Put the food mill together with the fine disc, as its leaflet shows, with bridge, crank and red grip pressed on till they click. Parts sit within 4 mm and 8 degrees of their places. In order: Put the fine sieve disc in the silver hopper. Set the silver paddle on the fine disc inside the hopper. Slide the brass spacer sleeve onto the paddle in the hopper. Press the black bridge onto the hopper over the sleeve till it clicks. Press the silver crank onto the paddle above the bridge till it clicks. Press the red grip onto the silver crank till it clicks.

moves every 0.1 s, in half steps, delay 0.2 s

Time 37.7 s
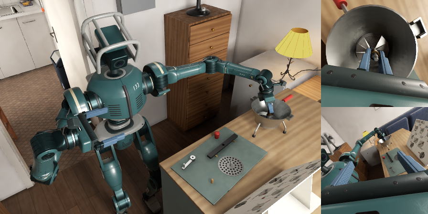C538 R456631401579515559554525420110e382685396 L637713510535594496487500401020e561667561

L500502500500500500515
hold
hold
hold
hold
hold
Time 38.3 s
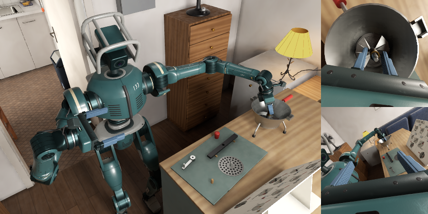C538 R456631401579515559554525420110e382685396 L637713510535594496487500401035e561667561

L501474502
L501450502
L500434500
L497432497501500502513
L483446489501498502500
L463468479500494500500
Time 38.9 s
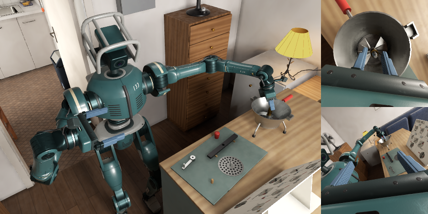C538 R456631401579515559554525420110e382685396 L637701510535594496487500401037e561665559

L437492467501484502500
L419512457501474502500
L408526450501468504500
L406532450501464504500
L405538449499464504500e504496486
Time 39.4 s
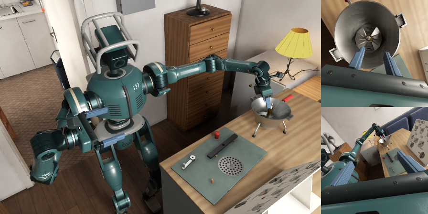C538 R456631401579515559554525420110e382685396 L623698503534594501501500400048e561666561

L405540449499464504500e506496481
L408544450499466504500e509496471
L409548452499466504500
L411550451498464505500
L411554453498464505500
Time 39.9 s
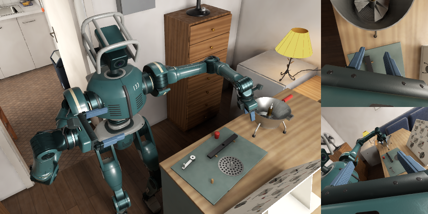C538 R456632401579515559554525420110e382685396 L599708490530595511532501405048e563665555

L414560454498464505500
L421564456499466503500
L432566463499472503500
L448562472499480503500
L471552485499488503500
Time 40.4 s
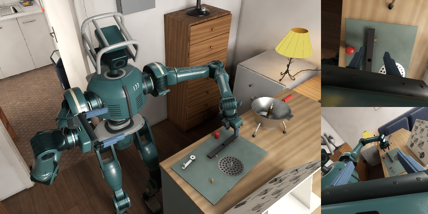C538 R456631401579515559554525420110e382685396 L576724478523596518560501420048e566667542

L487540494498494501500e503504490
L497522497
L499506498
hold
hold
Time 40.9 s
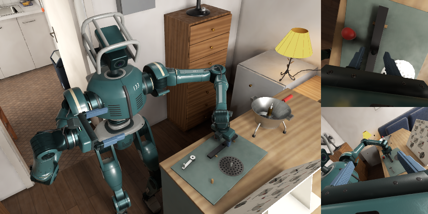C538 R456631401579515559554525420110e382685396 L571734475520596519566501425048e566669538

L498516501
L496534501
L496538501
L500530500
L500518500
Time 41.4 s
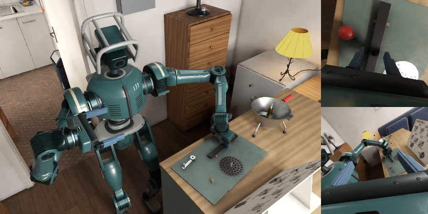C538 R456631401579515559554525420110e382685396 L570739475520596519566501425048e566671538

hold
hold
L501500502500502500460
L501500502500502500460
L500500500500500500460
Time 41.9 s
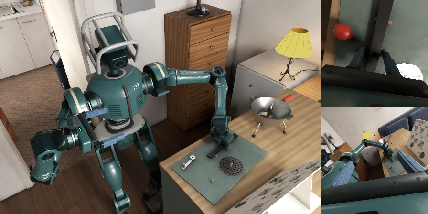C538 R456631401579515559554525420110e382685396 L570742475520596519565501424040e566671537

L500500500500500500464
hold
hold
L500496500
L500482500
L500466500
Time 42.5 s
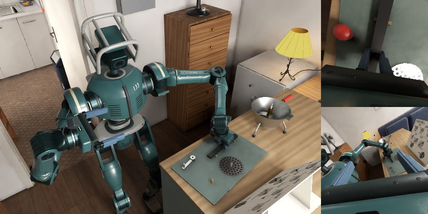C538 R456631401579515559554525420110e382685396 L570742475520596519565501424023e566671538

L500462500
L500470500
L499482498
hold
hold
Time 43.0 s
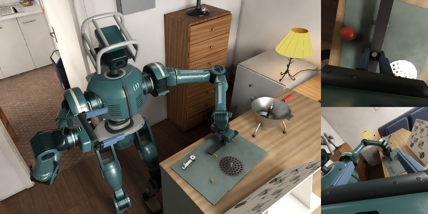C538 R456631401579515559554525420110e382685396 L570734475520596518565501424023e566670539

hold
L503476501500504500500
L510450503500512500500
L523426511500528500500
L538416518500544500500
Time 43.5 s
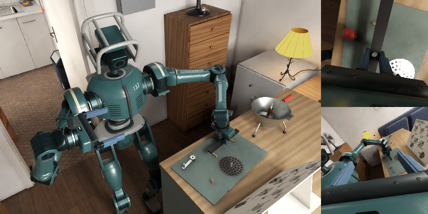C538 R456631401579515559554525420110e382685396 L571727475521596517560501420023e566668540

L554416528502554499500
L565422534502556499500
L575432537500558500500
L578442540500560500500
L582450541502560499500
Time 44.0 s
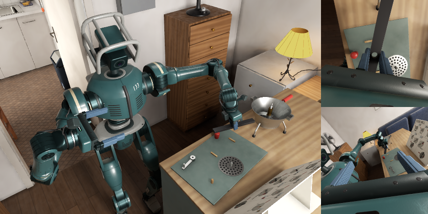C538 R456631401579515559554525420110e382685396 L588707483527596505515501401023e564665553

L585454542501558497500
L586462544499558498500
L587466548499560498500
L589472547500560500500
L589478547499560498500
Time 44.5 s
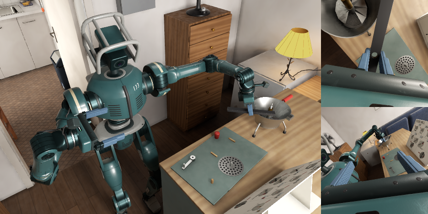C538 R456631401579515559554525420110e382685396 L610697495526596490463501407023e560666562

L588484545501560497500
L586488546501558497500
L581498543501548497500e510484469
L571510539499534498500e513482466
L547520524499520498500
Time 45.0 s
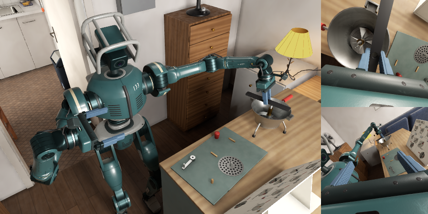C538 R456631401579515559554525420110e382685396 L633694507519596479424501435023e562664559

L523526511
L510518503502502499500
hold
hold
hold
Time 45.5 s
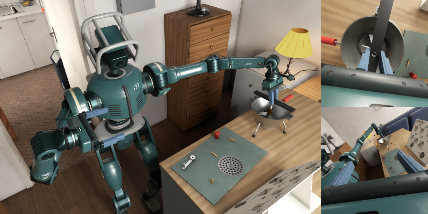C538 R456631401579515559554525420110e382685396 L638698510518596478421501439023e563663555

hold
L498504501
L497510503499502503500
L497516503
L499518503
L498526501
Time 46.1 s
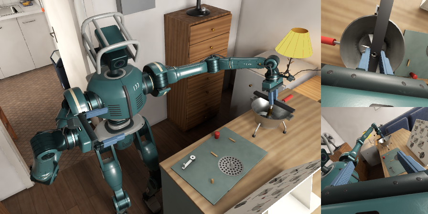C538 R456631401579515559554525420110e382685396 L637700510517596478420500440023e563664556

L500532500
L500532500
L500528500
L501526502503500501500
L501524504
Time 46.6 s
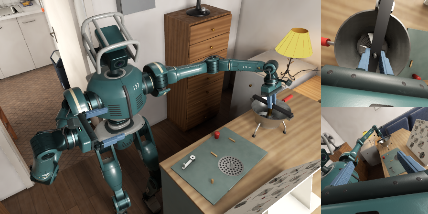C538 R456631401579515559554525420110e382685396 L637707510517596478420500440023e562665557

L504530505503500503500
L505538507
L505540507
hold
hold
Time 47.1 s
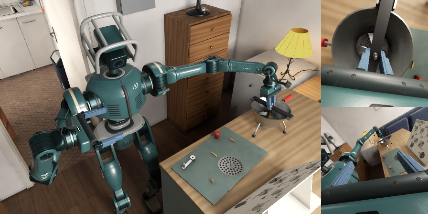C538 R455631401580515559554525420110e382685396 L637708510517596478420500440023e562666557

L502524506
L501512502503500503500
L500502500501500502500
L500496500
L500494500
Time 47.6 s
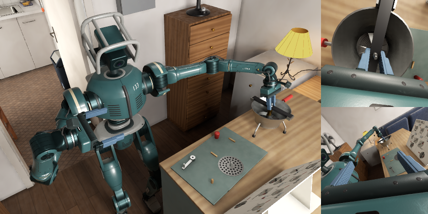C538 R456632401579515559554525420110e382685396 L637708510517596478420500440023e562666558

hold
L497494499
L497494499502500499500
hold
hold
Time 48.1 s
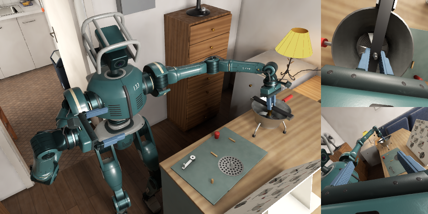C538 R456631401579516559554525420110e382685396 L637708510517596478420500440023e562666558

L498496501
L498498501500500500515
hold
hold
L500502500503500501500
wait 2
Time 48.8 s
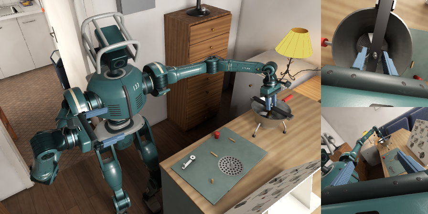C538 R456631401579515559554525420110e382685396 L637708510517596478420500440038e562666558

hold
hold
hold
L500476500
L498454501500500500512
L492440496
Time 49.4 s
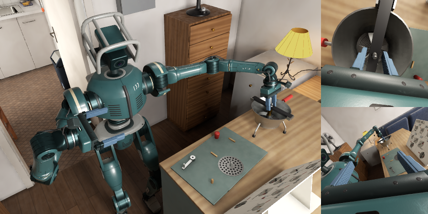C538 R456631401579515559554525420110e382685396 L637705510517596478420500440038e562665557

L480444490
L453458474500498500500
L425480463500496500500
L409498454497494499500
L404508451497492499500
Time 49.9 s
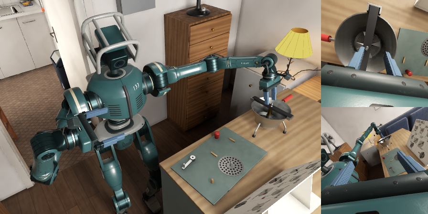C538 R456631401579515559554525420110e382685396 L628694505517596479421501439050e561664561

L404516449498492501500
L404522449498492501500
L404526449498492501500
L404526449498494501500
L404528451498494501500
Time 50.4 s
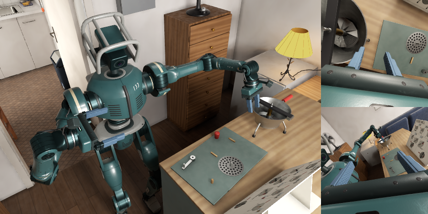C538 R456631401579515559554525420110e382685396 L600699491521595478426501433050e558667568

L406530450497492499500
L406532450497492499500
L406534450498494501500
L408534450500494500500
Re500502500 L409534452500492500500e520488455
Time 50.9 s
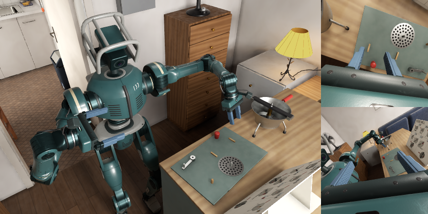C538 R456631401579515559554525420110e382685396 L578706480523595478430500429050e559667565

L407536452498492501500
L409534452497492499500
L409540452497492499500
L411542451497492499500
L409544454498494501500
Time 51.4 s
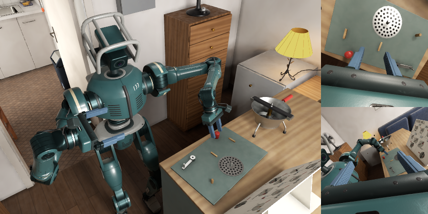C538 R456631401579515559554525420110e382685396 L554716467526594479435501424050e564665549

L412544455498494501500
L425542461e500504403
L437542467500496500500
L459538479
L477532489
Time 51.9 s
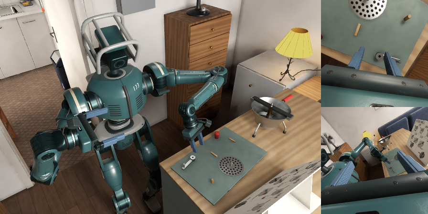C538 R456631401579515559554525420110e382685396 L531728455528594480439501421050e566666524

L492516494
L497506499
hold
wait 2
L500518500
L500536500
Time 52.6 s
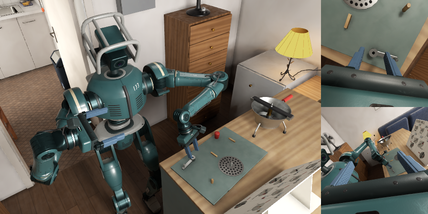C538 R456631401579515559554525420110e382685396 L530731454527594480439500421050e566669520

L500542500
L500534500
L498520501
hold
L500500500
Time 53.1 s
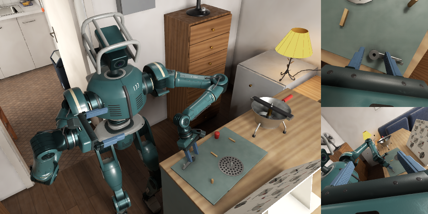C538 R456631401579515559554525420110e382685396 L529740455527594480439501421050e565673519

L500500500498500501460
L500500500498500501460
L500500500500500500460
L500500500500500500462
hold
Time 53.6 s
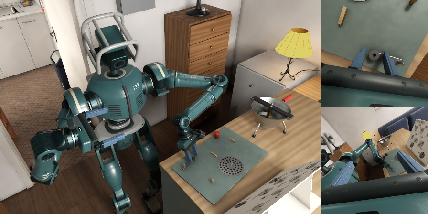C538 R456631401579515559554525420110e382685396 L529740455527594479439500421034e565673519

hold
L500496500
L500482500
L500466500
L500464500
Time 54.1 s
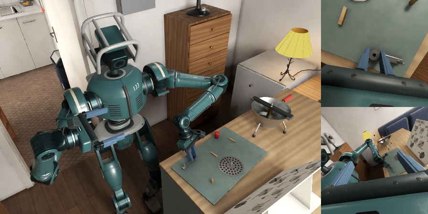C538 R456631401579515559554525420110e382685396 L529737455527594479439500421025e566672520

L500468500
L500482500
Le499492498
hold
hold
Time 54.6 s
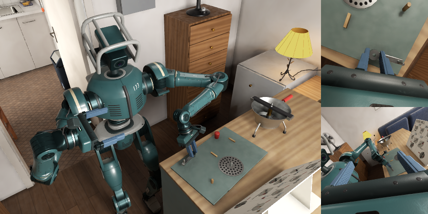C538 R456631401579515559554525420110e382685396 L529732454527594479439500421025e566669520

L513484508
L531466517
L554456528500502500500
L572454536502504499500
L585454542502504499500
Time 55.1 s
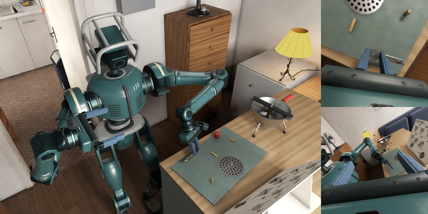C538 R456631401579515559554525420110e382685396 L538725459527594479438500421025e566667529

L588454545500504500500
L589458547500504500500
L591460546499506498500
L593460546499506498500
L593462546502506499500
